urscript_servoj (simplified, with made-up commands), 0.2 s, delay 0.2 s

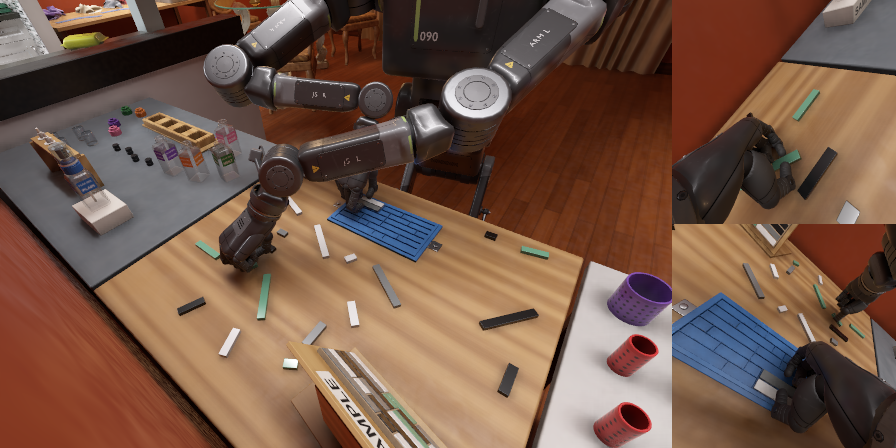R joints 65 35 -109 137 25 -96 119, 266 -103 13, -16 6 -99, 97 -20 -17, 9, tips 17 30 106, 18 65 107, 7 43 74, -10 41 66, -22 39 59. L joints 65 -22 -83 37 50 -49 30, 507 -244 5, -11 -3 -99, -80 59 7, 2, tips 18 -34 106, 19 -58 108, 7 -44 66, -10 -41 59, -22 -41 53. Torso joints 298. Base. Camera 809 127 490, -64 -37 -67, -45 89 -6
right: servoj([1.1409, 0.6183, -1.9066, 2.3872, 0.4339, -1.6822, 2.0828])
right: rq_move(230)
right: set_thumb([0.017, 0.030, 0.106])
right: set_index([0.018, 0.065, 0.107])
right: set_middle([0.007, 0.043, 0.074])
right: set_ring([-0.010, 0.041, 0.066])
right: set_little([-0.022, 0.039, 0.059])
left: servoj([1.1400, -0.3803, -1.4464, 0.6418, 0.8706, -0.8473, 0.5279])
left: rq_move(249)
left: set_thumb([0.018, -0.034, 0.106])
left: set_index([0.019, -0.058, 0.108])
left: set_middle([0.007, -0.044, 0.066])
left: set_ring([-0.010, -0.041, 0.059])
left: set_little([-0.022, -0.041, 0.053])
set_torso([0.298])
set_base([0.000, 0.000, 0.0000])

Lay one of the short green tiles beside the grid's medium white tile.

right: servoj([1.2224, 0.7751, -1.8806, 2.4160, 0.4805, -1.5575, 2.0088])
right: set_thumb([0.017, 0.029, 0.106])
right: set_middle([0.007, 0.043, 0.075])
right: set_little([-0.021, 0.039, 0.059])
left: servoj([1.1719, -0.2694, -1.4380, 0.8400, 0.8256, -0.9658, 0.6726])
left: rq_move(255)
left: set_thumb([0.018, -0.037, 0.104])
left: set_index([0.020, -0.053, 0.106])
left: set_middle([0.007, -0.045, 0.065])
left: set_ring([-0.010, -0.042, 0.058])
